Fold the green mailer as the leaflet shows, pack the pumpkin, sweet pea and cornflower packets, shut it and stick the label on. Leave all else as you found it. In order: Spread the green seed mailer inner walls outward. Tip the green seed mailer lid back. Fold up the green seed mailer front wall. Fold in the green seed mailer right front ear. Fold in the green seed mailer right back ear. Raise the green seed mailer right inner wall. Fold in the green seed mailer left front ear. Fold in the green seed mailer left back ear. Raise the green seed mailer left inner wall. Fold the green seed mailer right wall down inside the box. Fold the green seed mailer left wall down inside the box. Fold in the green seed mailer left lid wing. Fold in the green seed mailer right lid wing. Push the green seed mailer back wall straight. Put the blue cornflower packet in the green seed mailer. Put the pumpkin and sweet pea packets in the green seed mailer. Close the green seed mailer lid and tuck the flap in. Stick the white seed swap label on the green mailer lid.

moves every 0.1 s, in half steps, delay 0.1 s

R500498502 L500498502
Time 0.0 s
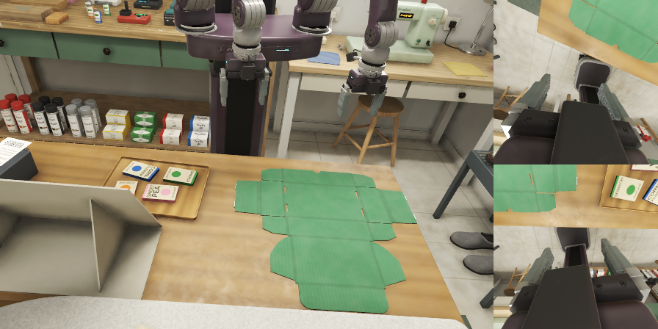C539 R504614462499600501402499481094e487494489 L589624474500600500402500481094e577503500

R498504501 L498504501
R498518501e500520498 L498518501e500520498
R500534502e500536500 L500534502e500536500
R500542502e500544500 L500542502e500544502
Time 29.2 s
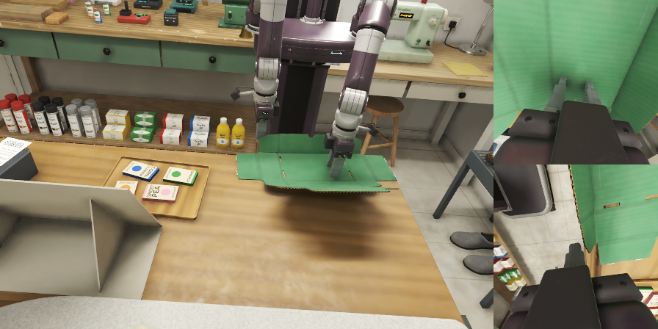C539 R521656482500600500507500400000e521533507 L577662452500600500501500600036e591553497

R508488482
R506488478
R506490474
R506492472
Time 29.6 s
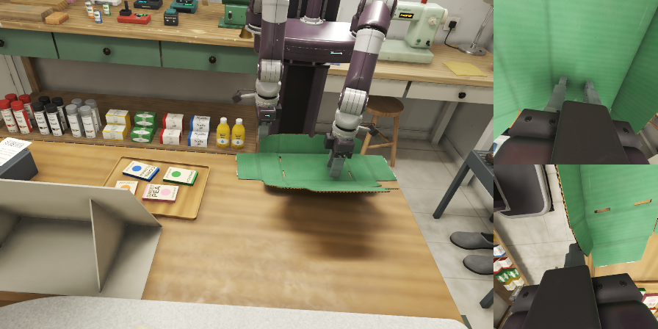C539 R522655478500600500508500400000e522533506 L577662452500600500501500600036e591553497

R511490464
R517490460
R531492461
R545494465
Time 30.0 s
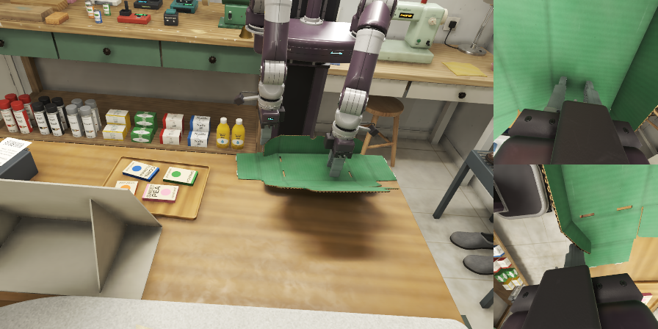C539 R524653470500600500508500400000e523534504 L577662452500600500501500600036e591553497

R554496473
R562496483
R562498501
R558502515
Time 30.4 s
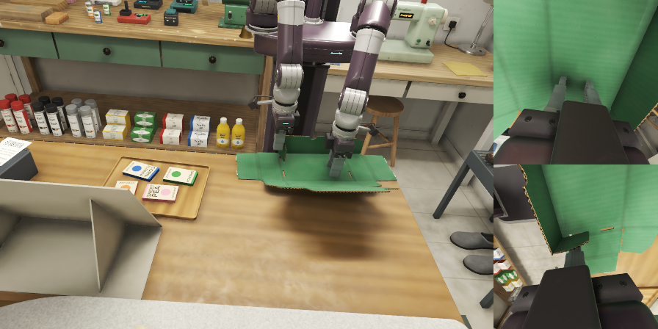C539 R535652464500600500508500400000e530537503 L577662452500600500501500600036e591553497

R546506523
R532508527
R520506526
R514502520
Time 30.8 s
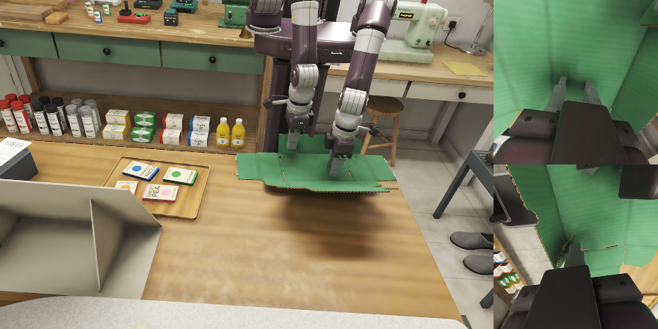C539 R544653469500600500508500400000e536536504 L577662452500600500501500600036e591553497

R508484508
R502464494
R494442476500504496500
R485432458500508492500
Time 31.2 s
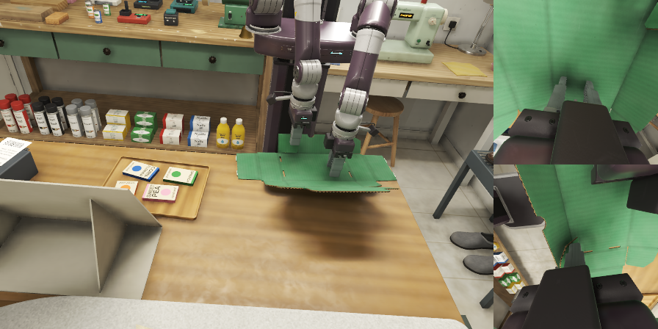C539 R546650470500600500508500400000e537533506 L577662452500600500501500600036e591553497

R465452435500516486500
R447482421500524478500
R440496413500528474500
R438498413498528474500
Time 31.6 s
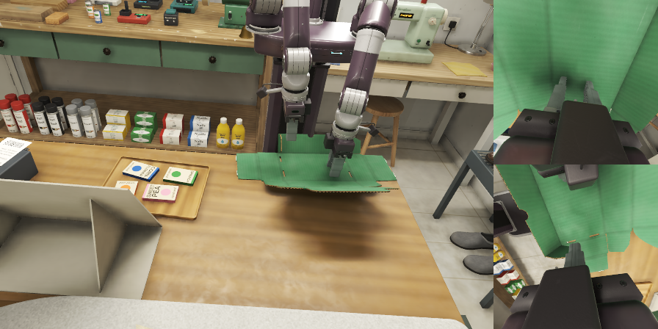C539 R539640458510599499495500400000e528531504 L577662452500600500501500600036e591553497

R440498413496528476500
R440500413492528476500
R442506413490526476500
R448520415488524476500
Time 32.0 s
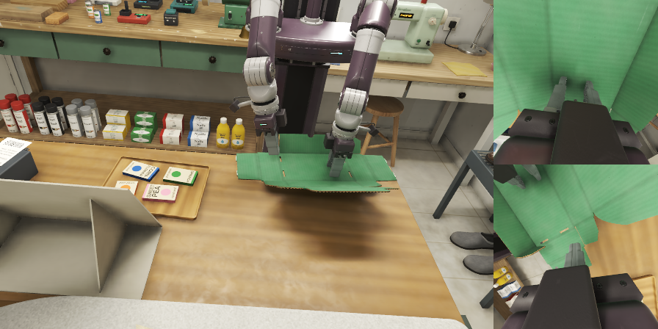C539 R526640439528596494475501403000e514543498 L577662452500600500501500600036e591553497

R471552429488516484500
R497580446488508494500
R523584462490504498500
R540568477
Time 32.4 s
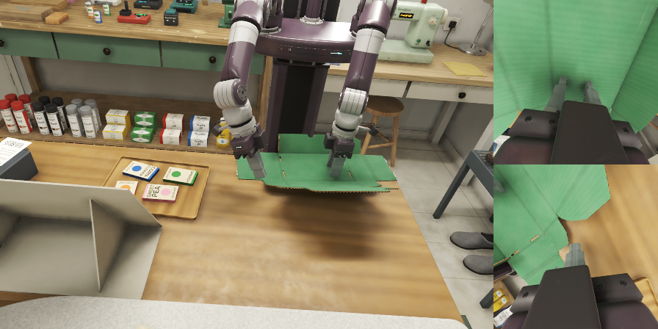C539 R519650424538591483464498407000e507564493 L577662452500600500501500600036e591552497

R544542491498502500500
R542520503504502500500
R526504514506500500500
R512496518506496502500
